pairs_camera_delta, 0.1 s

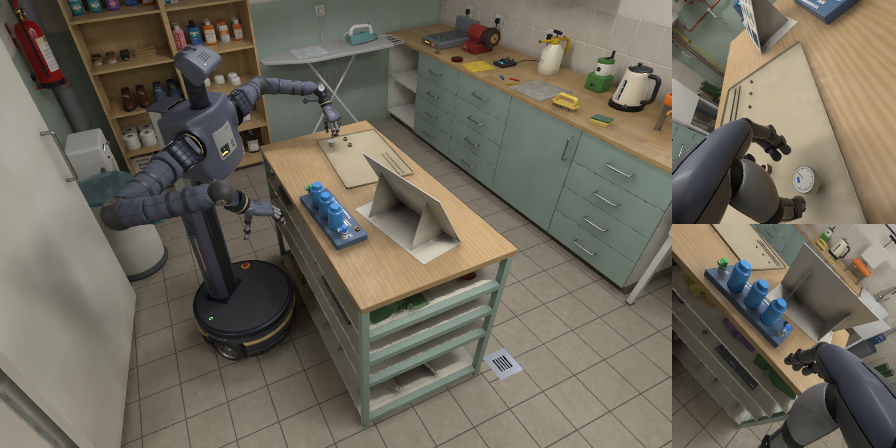R -234 14 1329, 6 77 63, 78 -43 46, 96, tips 15 -12 123, 21 106 124, 4 106 125, -13 107 122, -28 104 102. L -27 -474 2170, 4 77 63, -54 -52 66, 51, tips 15 -14 125, 24 -80 126, 6 -80 125, -10 -40 66, -22 -39 60. Base. Camera 1930, -5 -77 -63

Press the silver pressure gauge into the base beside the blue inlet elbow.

R: position x=+0 y=+0 z=+0 thumb thumb_x=+0 thumb_y=+0 thumb_z=+0 | L: position x=+1 y=+8 z=+6 rotation rx=+0.0 ry=+0.1 rz=-0.3 grip=+1 thumb thumb_x=+0 thumb_y=+0 thumb_z=+0 index index_x=+0 index_y=+0 index_z=+0 middle middle_x=+0 middle_y=-1 middle_z=+1 ring ring_x=+0 ring_y=+0 ring_z=-1 little little_x=+0 little_y=+0 little_z=+0 | base forward=+0 left=+0 turn_left=+0.0
